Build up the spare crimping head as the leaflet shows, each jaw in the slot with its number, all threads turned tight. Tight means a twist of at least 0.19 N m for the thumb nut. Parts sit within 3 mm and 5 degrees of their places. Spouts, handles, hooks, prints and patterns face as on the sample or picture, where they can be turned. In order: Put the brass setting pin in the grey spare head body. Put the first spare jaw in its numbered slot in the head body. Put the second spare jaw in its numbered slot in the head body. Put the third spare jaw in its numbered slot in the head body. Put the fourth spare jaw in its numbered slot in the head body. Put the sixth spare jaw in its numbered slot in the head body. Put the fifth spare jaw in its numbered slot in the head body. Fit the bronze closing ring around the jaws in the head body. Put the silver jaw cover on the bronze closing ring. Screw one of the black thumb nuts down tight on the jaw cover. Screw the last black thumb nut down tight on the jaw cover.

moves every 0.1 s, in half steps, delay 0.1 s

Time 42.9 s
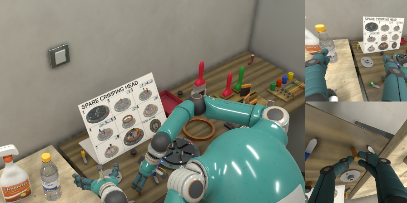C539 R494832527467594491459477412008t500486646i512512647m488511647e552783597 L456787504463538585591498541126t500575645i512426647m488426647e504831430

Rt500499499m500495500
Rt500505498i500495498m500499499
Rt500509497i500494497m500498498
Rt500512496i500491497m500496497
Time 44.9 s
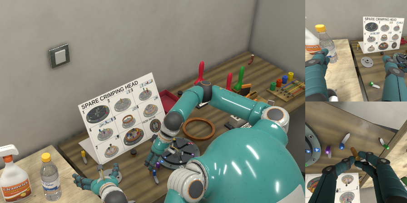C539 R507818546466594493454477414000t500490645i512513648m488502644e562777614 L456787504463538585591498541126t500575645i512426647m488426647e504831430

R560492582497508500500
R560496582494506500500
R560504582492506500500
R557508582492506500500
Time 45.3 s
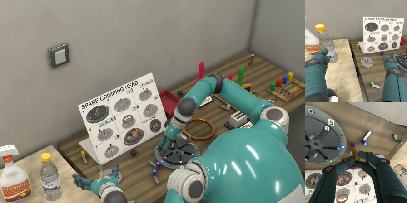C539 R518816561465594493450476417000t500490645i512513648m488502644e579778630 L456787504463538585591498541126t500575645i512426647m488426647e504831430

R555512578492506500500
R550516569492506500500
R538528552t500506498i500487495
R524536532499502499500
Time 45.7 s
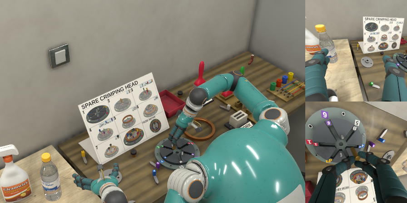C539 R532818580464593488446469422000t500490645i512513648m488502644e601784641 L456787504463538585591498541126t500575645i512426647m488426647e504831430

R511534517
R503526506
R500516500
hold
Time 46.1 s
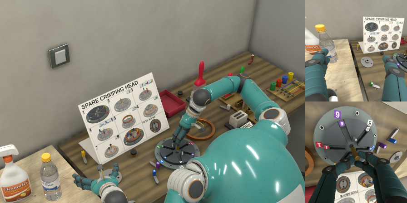C539 R535825585464593488445469422001t500489646i512512647m488502644e609788643 L456787504463538585591498541126t500575645i512426647m488426647e504831430

hold
hold
hold
R499502499501500501500
R499506499504500499500
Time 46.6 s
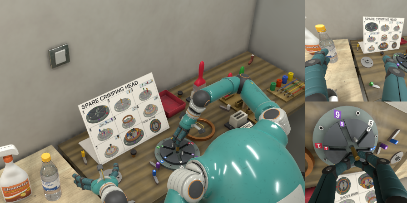C539 R535826585464593488445469422001t500489646i512512647m488502644e608789643 L456787504463538585591498541126t500575645i512426647m488426647e504831430

R499508499504500499500
R497508497504500499500
R500510497
R500508500503500500500
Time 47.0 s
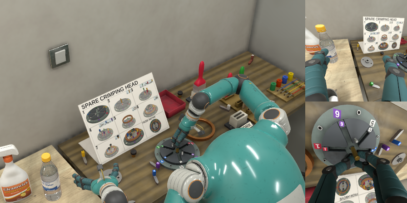C539 R535828584465593491445472421001t500489646i512512647m488502644e607789642 L456787504463538585591498541126t500575645i512426647m488426647e504831430

R500510500
R500510500
R500510500
R500510500
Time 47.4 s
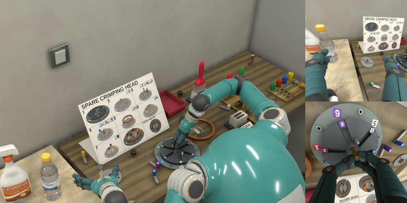C539 R535830584465593491445472421001t500489646i512512647m488502644e606790642 L456787504463538585591498541126t500575645i512426647m488426647e504831430

R500510500
R501508499
R501506499
hold
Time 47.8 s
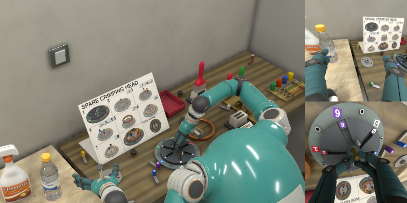C539 R535832584465593491445472421001t500489646i512512647m488502644e607791642 L456787504463538585591498541126t500575645i512426647m488426647e504831430

R500500500
hold
hold
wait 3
Rt500505498i500491496 L497510514501502496500t500496500i500504500m500504500
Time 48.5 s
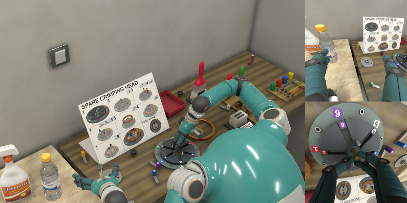C539 R535832584465593491445472421001t500489646i512512647m488502644e607791642 L456787504463538585591498541126t500575645i512426647m488426647e504831430

Rt500502499i500497499 L494520531503502492500t500488500i500512500m500512500
Rt500499500i500501500m500501500 L492530548501502487500t500488500i500512500m500512500
R500500500t500498500i500502500m500502500 L490538561501504484500t500490500i500511500m500511500
R500498500t500497500i500503500m500504500 L488546572504506482500t500493500i500511500m500511500
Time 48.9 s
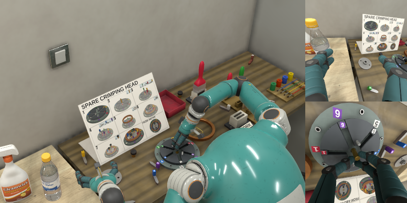C539 R535832584465593491445472421002t500489646i512513648m488502644e607791642 L455791511466539586591492540111t500565646i512437647m488437647e502832432

R500494500t500496500i500504500m500505501 L485550581504506479500t500495500i500511500m500511500
R500484500t500489500i500509499m500514502 L485554586504506476500t500495500i500511500m500511500
R500474503t500491500i500506499m500514502 L486554588504506476500t500494500i500511500m500511500
R499458516m500511502 L488554586504508473500t500492500i500511500m500511500
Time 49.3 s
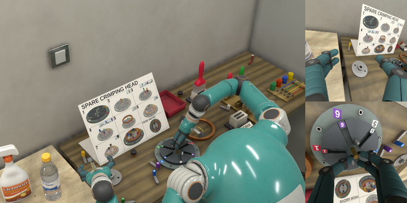C539 R535830584465593491445472421013t500483646i512518647m488509645e606790642 L452801528477541588591476535090t500557646i512450647m488450647e496835438

R499448533501500499500t500499500m500506501 L490550586501508473500t500491500i500511500m500511500
R497450557507498499500m500503501 L495538571489502477500t500491500i500512500m500512500
R496454578511498497500m500502500 L496526552473498485500t500491500i500512500m500512500e435462528
R496456592513498496500 L499518541466496492500t500492500i500512500m500512500
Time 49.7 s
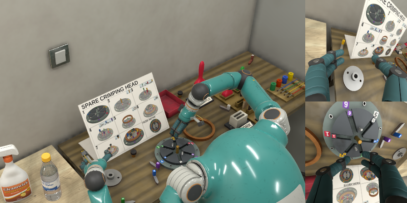C539 R534819594466594494446476420026t500478646i512521647m488520647e609784643 L450813547489548587585459533064t500546646i512465647m488465647e488835447

R495456596511500497500m500501500 L502512535465496493500t500492500i500512500m500512500
R496458598511500497500 L502508530463494494500t500489500i500506500m500506500
R495456599511498497500 L503506525465494496500t500488500i500505500m500505500
R495456599513498496500 L504504521465494496500t500487500
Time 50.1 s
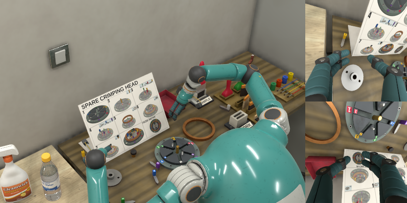C539 R533809615468595502446484417026t500478646i512521647m488521646e615777644 L450816554489570571582466546041t500534646i512476647m488476647e472821453

R495458596513500496500 L504502518465496496500t500496499i500505499m500505499
R495458596513500499500 L504500518463496497500t500488496i500511497m500511497
R496458598513500499500 L506500517463494497500t500496500i500500499m500500499
R497458596513500496500 L504500516465494496500i500497501m500497501
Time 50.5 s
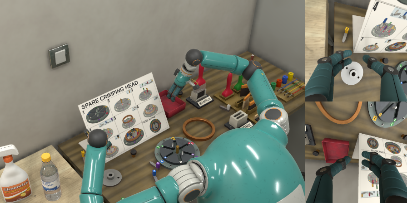C539 R532800637470595510446492416026t500478646i512521647m488521646e617772644 L451817558489587549579477558021t500522644i512484645m488484645e460804462

R496458595513500496500 L504500516465494496500
R497458596513498496500 L504500513466494497500t500501500
R503462596514498497500 L504500513467494499500i500499500m500499500e483474568
R514464596514498497500e497472494 L503500511473496499500e489472559
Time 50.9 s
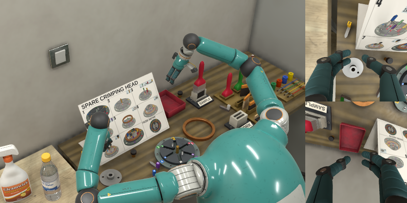C539 R531791658473595518447501415026t500478646i512521647m488521646e615767643 L452817560490597524575491566026t500523646i512479647m488479647e454792476

R526466596513498496500 L504500510479496499500e493474544
R540470593506498494500 L506504511486498500500e496484533
R551480588497496494500 L506508514492500500500e497490525
R562484582493494496500 L503506511e499492513
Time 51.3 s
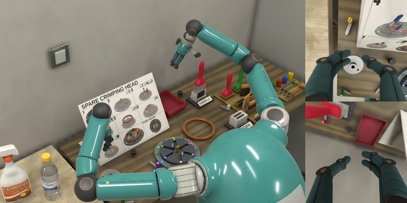C539 R536784677476594523449508415026t500478646i512522647m488521646e614761642 L452817562490599511573500568027t500523645i512479647m488479647e452787487

R572488575492494497500 Le500490500
R582492570492494497500
R584502563492492497500 Le500488497
R582520559490492496500
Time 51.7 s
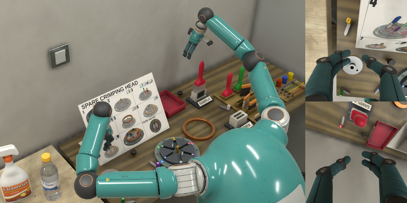C539 R551781694477596516453503412026t500478646i512522647m488521646e616758642 L453818564491599509573501568027t500523645i512479647m488479647e451785488

R578536555491492494500
R561562544
R543586531499498499500
R524600518
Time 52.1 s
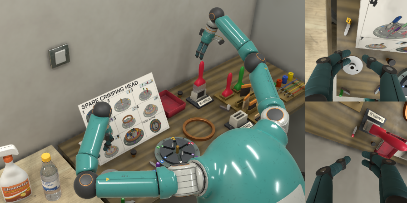C539 R569792706479597509458499409026t500478646i512522647m488521646e618760643 L453818563491599509573501568027t500523645i512479647m488479647e451784488

R507604507
R500602500
R500598500e528544503
R500582500
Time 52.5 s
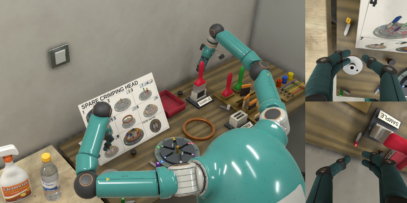C539 R571812708479597509458499409026t500478646i512522647m488521646e626773645 L453818564491599509573501568027t500523645i512479647m488479647e451784488

R500568500
R500548500
R500532500
R500516500
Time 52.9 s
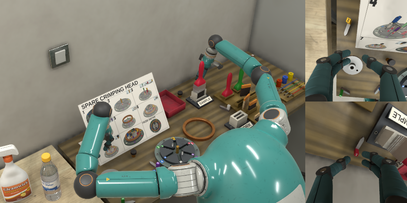C539 R571828708479597508458499409026t500478646i512522647m488521646e629780645 L453818564491599509573501568027t500523645i512479647m488479647e451784488

R500506500
hold
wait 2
R500510500t500506500i500495500m500495500
R499522501500498500500
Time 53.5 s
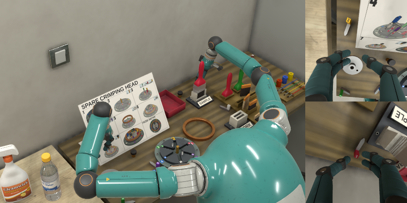C539 R571829708479597509458499409026t500478646i512521647m488521646e629781645 L453818564491599509573501568027t500523645i512479647m488479647e451784488

R499526501t500506500i500495500m500495500
R500522500t500506500i500494500m500495500
R501516501t500506500i500495500m500495500
R500508500t500506500i500494500m500495500
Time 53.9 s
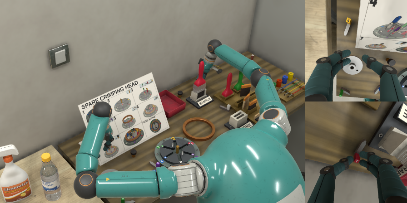C539 R571835708479597508459499409012t500486646i512515647m488515647e629783645 L453818564491599509573501568027t500523645i512479647m488479647e451784488

R500504500t500506500i500494500m500495500
Rt500501500i500494500m500499500
Rt500500499i500494499m500500499
Rt500505498i500498499m500496499
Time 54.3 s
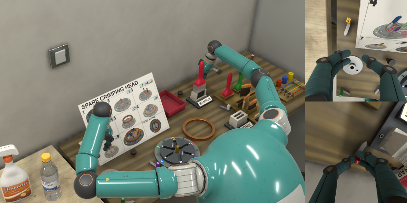C539 R571835708479597508459499409004t500489646i512508647m488513647e629784645 L453818564491599509573501568027t500523645i512479647m488479647e451784488

Rt500510496i500496497m500492497
R500500500t500514494i500494496m500489496
Rt500513494i500494497m500487495
hold
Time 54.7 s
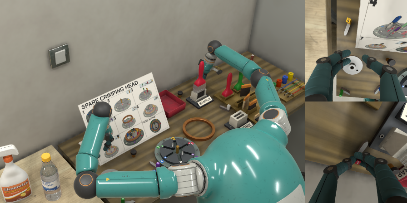C539 R571835708479597508459499409000t500493645i512503644m488513647e629784645 L453818564491599509573501568027t500523645i512479647m488479647e451784488

hold
R500484500t500511495
R500468500m500486495
R501448499
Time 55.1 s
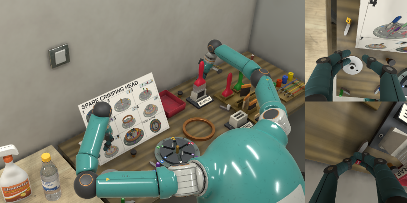C539 R571833708479597508459499409000t500493645i512502644m488513647e629783645 L453818564491599509573501568027t500523645i512479647m488479647e451784488

R503434500
R506414500
R508400500
R508386500
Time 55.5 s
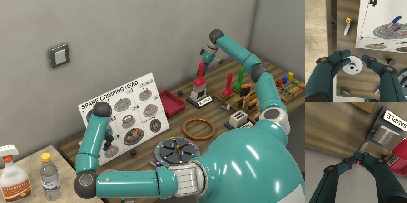C539 R571820708479597509459499409000t500493645i512502644m488513647e628777645 L453818564491599509573501568027t500523645i512479647m488479647e451784488

R508376500e470428493
R508374497
R508374491
R501384467500504500500
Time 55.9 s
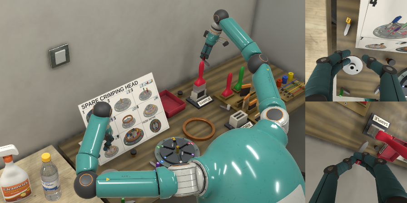C539 R574790708479597509459499409000t500493645i512502644m488513647e622762643 L453818564491599509573501568027t500523645i512479647m488479647e451784488

R493396445500512500500
R490432434501522501500
R486466427501530501500
R486484424500536503500e557508500
